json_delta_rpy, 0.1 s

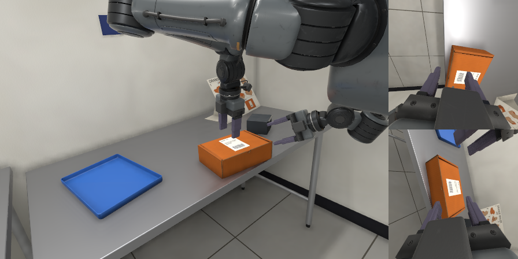R 335 45 160, 74 52 -43, 47 6 88, 60. L 375 208 197, 14 -3 -99, 98 13 14, 60. Base. Camera -260 565 490, 88 -32 -36, -37 -92 -9

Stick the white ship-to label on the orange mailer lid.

{"done": true}
